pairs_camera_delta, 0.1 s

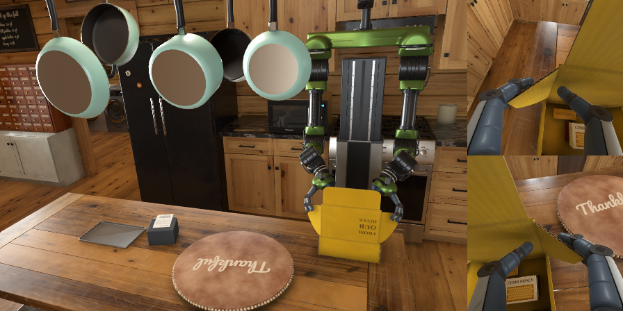R 337 210 1380, -23 89 -39, -92 -7 38, 48, tips 0 -28 146, 12 27 147, -12 47 146. L 554 225 1298, -17 89 -41, -95 -4 31, 47, tips 0 28 146, 12 -26 147, -12 -46 146. Base. Camera 1818, -7 -93 -35

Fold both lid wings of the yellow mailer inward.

R: position x=+14 y=+0 z=-2 rotation rx=+1.1 ry=+3.6 rz=+1.0 grip=-12 thumb thumb_x=+0 thumb_y=+8 thumb_z=-4 index index_x=+0 index_y=-5 index_z=-2 middle middle_x=+0 middle_y=-15 middle_z=+0 | L: position x=-12 y=-1 z=+8 rotation rx=+1.1 ry=-3.5 rz=-1.3 grip=-17 thumb thumb_x=+0 thumb_y=-12 thumb_z=-5 index index_x=+0 index_y=+7 index_z=-4 middle middle_x=+0 middle_y=+18 middle_z=-1 | base forward=+0 left=+0 turn_left=+0.0
